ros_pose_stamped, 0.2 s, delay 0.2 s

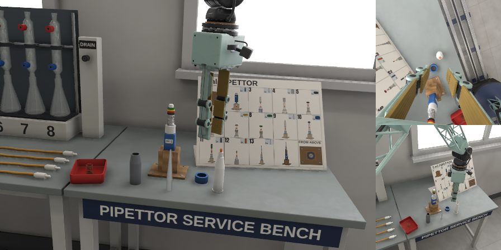R 806 397 174, -2 0 -100, -50 -86 1, 50. Base. Camera 834 -448 430, -10 95 -29, 99 12 5
pose: {position: {x: 0.8058, y: 0.3972, z: 0.1741}, orientation: {x: 0.965, y: -0.261, z: -0.008, w: 0.001}}
gripper: {position: 0.0496}
base: {forward: 0.0000, left: 0.0000, turn_left: 0.000}

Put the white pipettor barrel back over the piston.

pose: {position: {x: 0.8194, y: 0.3897, z: 0.1703}, orientation: {x: 0.965, y: -0.261, z: 0.000, w: 0.000}}
base: {forward: 0.0001, left: -0.0001, turn_left: 0.000}
